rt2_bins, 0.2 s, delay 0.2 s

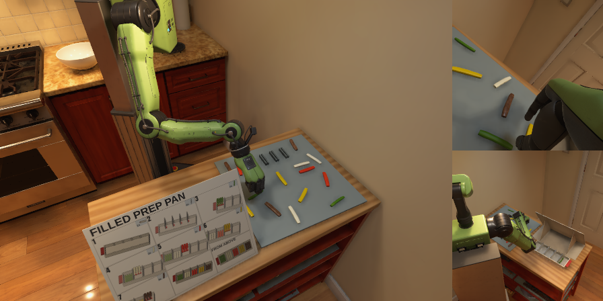R 504 -418 88, 2 -1 -100, 65 -76 2, 16, tips 15 25 124, 15 68 126, 7 44 74, -10 40 66. Base. Camera 508 -1004 830, -12 71 -69, 99 16 -1

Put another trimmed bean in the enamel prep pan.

0 127 130 118 128 130 133 212 128 128 128 128 128 128 128 128 128 128 128 128 128 128 128
